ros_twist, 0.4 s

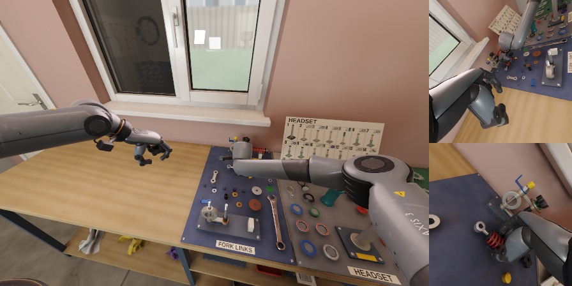R 696 -42 20, 0 -14 -99, 100 -1 0, 28, tips 17 24 124, 25 68 125, 6 68 126, -14 67 121. L 470 266 232, 0 -1 -100, -73 68 -1, 13, tips 17 -25 108, 26 -67 109, 6 -44 75, -13 -40 67. Base. Camera 137 13 569, 81 12 -58, 15 -99 0

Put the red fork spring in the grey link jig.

right_twist: {linear: {x: 0.000, y: 0.000, z: 0.000}, angular: {x: 0.00, y: 0.00, z: 0.00}}
right_gripper: {position: 0.011}
right_thumb: {thumb_x: 0.007, thumb_y: 0.061, thumb_z: -0.020}
right_index: {index_x: -0.003, index_y: -0.024, index_z: -0.009}
right_middle: {middle_x: 0.000, middle_y: -0.019, middle_z: -0.008}
right_ring: {ring_x: 0.001, ring_y: -0.008, ring_z: -0.001}
left_twist: {linear: {x: 0.000, y: 0.000, z: 0.000}, angular: {x: 0.00, y: 0.00, z: 0.00}}
left_gripper: {position: 0.013}
left_thumb: {thumb_x: 0.000, thumb_y: 0.000, thumb_z: 0.000}
left_index: {index_x: 0.000, index_y: 0.000, index_z: 0.000}
left_middle: {middle_x: 0.000, middle_y: 0.000, middle_z: 0.000}
left_ring: {ring_x: 0.000, ring_y: 0.000, ring_z: 0.000}
cmd_vel: {linear: {x: 0.000, y: 0.000}, angular: {z: 0.000}}
